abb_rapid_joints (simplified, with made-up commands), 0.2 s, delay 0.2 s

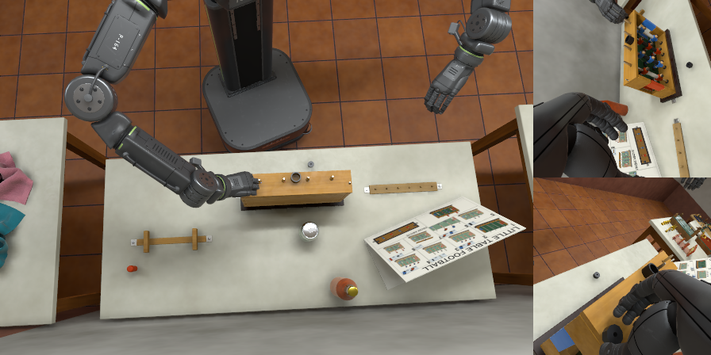R joints 74 57 -101 88 120 -48 -74, 483 -235 874, 0 -1 -100, 8 100 -1, 29, tips 13 19 104, 18 60 106, 3 60 105, -10 61 102, -23 63 92. L joints 99 77 -113 105 113 -39 -69, 501 321 990, 33 9 -94, -26 97 0, 50, tips 13 -8 105, 18 -71 105, 3 -71 105, -11 -71 102, -23 -73 92. Torso joints 775. Base. Camera 707 -250 1946, -20 8 -98, 40 92 0
T_ROB_R: MoveAbsJ [73.6,57.3,-100.6,88.1,120.2,-48.0,-73.9], v10, fine, tool0;
T_ROB_R: g_MoveTo 28.7;
T_ROB_R: Set_thumb [12.9,18.6,104.5];
T_ROB_R: Set_index [17.8,59.8,105.5];
T_ROB_R: Set_middle [3.5,60.1,105.1];
T_ROB_R: Set_ring [-10.1,60.9,101.8];
T_ROB_R: Set_little [-23.4,63.0,92.0];
T_ROB_L: MoveAbsJ [98.7,77.4,-113.4,104.6,113.0,-38.7,-69.1], v10, fine, tool0;
T_ROB_L: g_MoveTo 50.0;
T_ROB_L: Set_thumb [12.6,-8.2,104.6];
T_ROB_L: Set_index [17.9,-70.8,105.4];
T_ROB_L: Set_middle [3.0,-70.8,104.9];
T_ROB_L: Set_ring [-10.8,-71.1,102.3];
T_ROB_L: Set_little [-22.8,-72.7,92.0];
Set_torso [775.2];
Set_base [0.0,0.0,0.0];

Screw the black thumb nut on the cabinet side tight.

T_ROB_R: MoveAbsJ [72.4,56.2,-100.9,86.7,120.7,-47.0,-75.2], v30, fine, tool0;
T_ROB_R: g_MoveTo 29.4;
T_ROB_R: Set_thumb [13.0,17.9,104.6];
T_ROB_R: Set_index [17.7,59.9,105.5];
T_ROB_R: Set_middle [3.5,60.3,105.1];
T_ROB_R: Set_ring [-10.1,60.8,101.8];
T_ROB_R: Set_little [-23.3,62.8,92.0];
T_ROB_L: MoveAbsJ [98.8,77.4,-113.4,104.7,113.0,-38.8,-69.0], v10, fine, tool0;
T_ROB_L: g_MoveTo 50.6;
T_ROB_L: Set_thumb [12.3,-7.6,104.8];
T_ROB_L: Set_index [17.9,-71.1,105.5];
T_ROB_L: Set_middle [3.8,-70.3,104.7];
T_ROB_L: Set_little [-22.7,-72.7,92.0];
Set_base [0.1,0.0,0.0];
